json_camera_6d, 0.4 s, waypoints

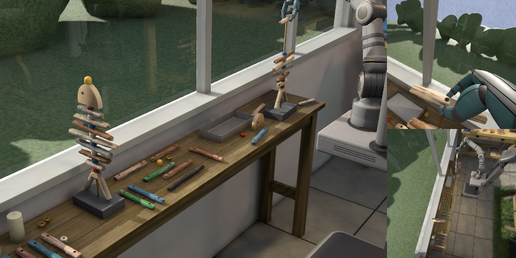R 393 -463 2230, -30 95 -4, -83 -24 51, 10, tips 13 23 104, 13 54 106, 5 37 55. Base. Camera 957, 0 -91 -42
{"arm": {"position": [0.393, -0.463, 2.230], "rotation": [-0.479, -0.186, -0.858, -0.825, -0.238, 0.512], "gripper": 0.010, "thumb": [0.013, 0.023, 0.104], "index": [0.013, 0.054, 0.106], "middle": [0.005, 0.037, 0.055]}, "base": [0.000, 0.000, 0.000]}

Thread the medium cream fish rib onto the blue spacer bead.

{"arm": {"position": [0.393, -0.416, 2.251], "rotation": [-0.479, -0.186, -0.858, -0.825, -0.238, 0.512], "gripper": 0.000, "thumb": [0.013, 0.029, 0.103], "index": [0.014, 0.049, 0.104], "middle": [0.005, 0.037, 0.055]}, "base": [0.000, 0.000, 0.000]}
